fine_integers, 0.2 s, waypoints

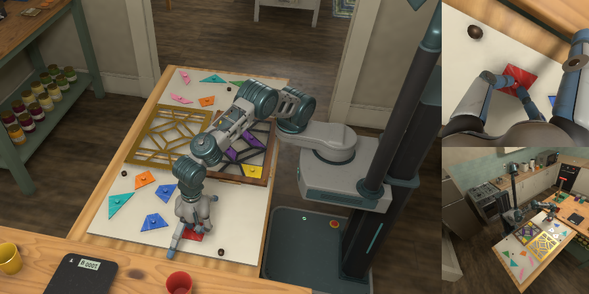R 475 414 884, 0 0 -100, 95 -32 0, 12, tips 0 -16 157, 122 0 139, 0 15 156, -123 0 139. Base. Camera 242 1056 1894, 16 -70 -70, -98 -22 0
47515,41382,88379,-25560,-18250,-2,1245,0,-1615,15660,12245,0,13949,0,1530,15650,-12279,0,13930,0,0,0

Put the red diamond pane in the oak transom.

47541,41297,89362,-25585,-18251,34,0,0,-961,15407,11545,0,14549,0,723,15255,-11579,0,14530,3,0,1
